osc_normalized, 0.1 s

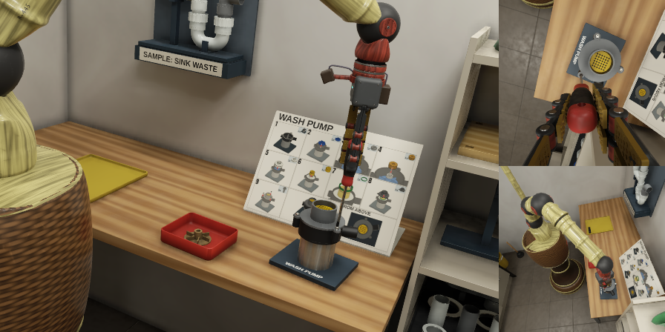R 454 -565 296, 0 1 -100, 97 26 0, 30. Base. Camera -635 -738 666, 88 32 -36, 38 -92 11

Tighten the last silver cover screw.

[-0.007, -0.001, 0.000, 0.000, 0.001, -0.350, 0.68, 0.000, 0.000, 0.000]
